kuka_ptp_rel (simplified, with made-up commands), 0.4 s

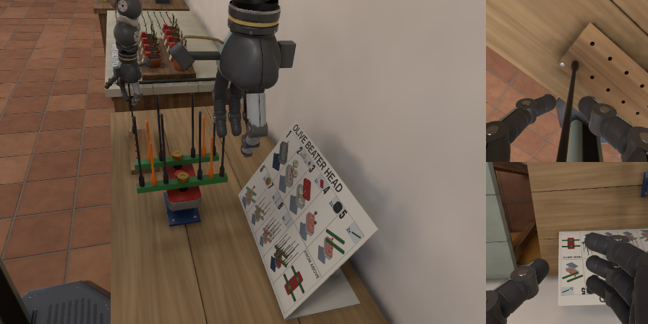R joints 134 52 -134 105 -77 23 46, 505 -355 478, -1 1 -100, 0 100 1, 34, tips 0 -26 145, 23 25 147, 0 26 147, -23 25 147. L joints 82 69 -124 107 -56 -16 -112, 363 425 158, -6 8 -100, 53 -84 -10, 20, tips 0 20 145, 23 -102 129, 0 -18 147, -23 -102 129. Torso joints 930. Base. Camera 356 -762 746, 29 76 -59, 95 -30 8

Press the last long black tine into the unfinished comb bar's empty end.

R: GRIP(34.1)
L: PTP_REL {A1 -0.03, A2 -0.32, A3 0.10, A4 -0.05, A5 -0.10, A6 0.02, A7 0.30}
L: GRIP(15.9)
L: SET_thumb({thumb_x 0.0, thumb_y -3.7, thumb_z -0.1})
L: SET_middle({middle_x 0.0, middle_y 3.4, middle_z 0.3})
